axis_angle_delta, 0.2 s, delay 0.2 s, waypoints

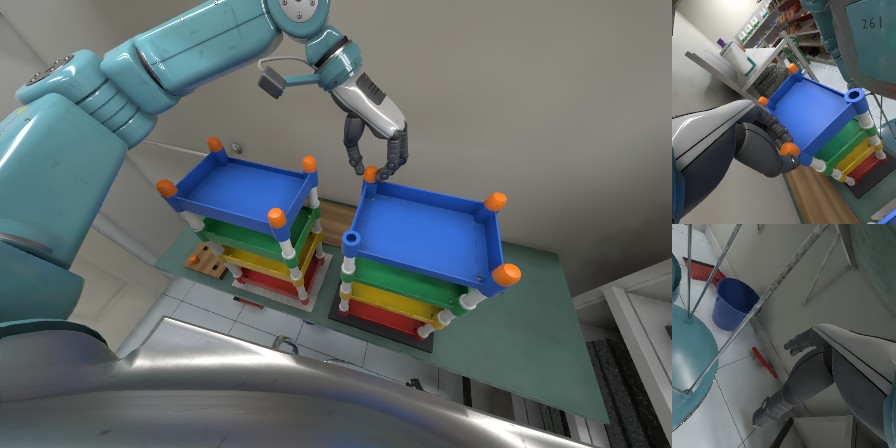R 129 -223 600, 4 -4 -100, 92 38 2, 96, tips 15 -12 123, 21 106 124, 4 106 125. L 408 34 1214, 0 -4 -100, 15 99 -4, 19, tips 15 -29 124, 21 -63 125, 4 -63 125. Base. Head 14 53. Camera 109 18 1458, 58 15 -80, 25 -97 0

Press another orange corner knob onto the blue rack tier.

right position: 0.0 0.0 0.0; rotation: 0.55 0.72 0.41 0.4; thumb: 0.0 0.0 0.0; index: 0.0 0.0 0.0
left position: 0.0 -0.2 0.7; rotation: 0.96 0.25 -0.13 0.5; gripper: 2.8; thumb: 0.0 0.6 0.0; index: 0.0 -0.7 0.0; middle: 0.0 -0.8 0.0
base: 0.0 0.0 0.0
head: 1.0 0.0
